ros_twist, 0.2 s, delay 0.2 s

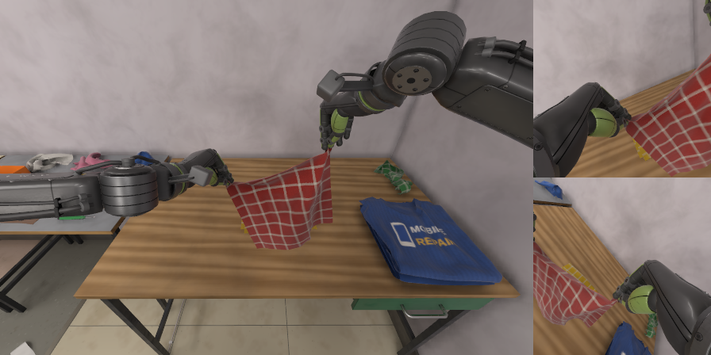R 508 -133 1204, 18 -2 -98, 94 30 16, 0, tips 11 49 122, 22 49 125, 2 55 129, -12 47 122, -28 49 109. L 503 97 1110, 39 -41 -83, -89 5 -45, 0, tips 13 -46 123, 22 -50 126, 3 -48 126, -12 -47 122, -28 -49 109. Base. Head 0 36. Camera 110 1 1406, 81 0 -59, 0 -100 0

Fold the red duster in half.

right_twist: {linear: {x: -0.072, y: -0.054, z: -0.118}, angular: {x: 0.28, y: 0.16, z: -0.30}}
right_gripper: {position: 0.000}
right_thumb: {thumb_x: 0.000, thumb_y: 0.000, thumb_z: 0.000}
right_index: {index_x: 0.000, index_y: 0.000, index_z: 0.000}
right_middle: {middle_x: 0.000, middle_y: 0.000, middle_z: 0.000}
right_ring: {ring_x: 0.000, ring_y: 0.000, ring_z: 0.000}
right_little: {little_x: 0.000, little_y: 0.000, little_z: 0.000}
left_twist: {linear: {x: -0.062, y: -0.028, z: 0.005}, angular: {x: 0.44, y: 0.16, z: 0.30}}
left_gripper: {position: 0.000}
left_thumb: {thumb_x: 0.000, thumb_y: 0.000, thumb_z: 0.000}
left_index: {index_x: 0.000, index_y: 0.000, index_z: 0.000}
left_middle: {middle_x: 0.000, middle_y: 0.000, middle_z: 0.000}
left_ring: {ring_x: 0.000, ring_y: 0.000, ring_z: 0.000}
left_little: {little_x: 0.000, little_y: 0.000, little_z: 0.000}
cmd_vel: {linear: {x: 0.000, y: 0.000}, angular: {z: 0.00}}
head: {pan: 0.00, tilt: 0.00}
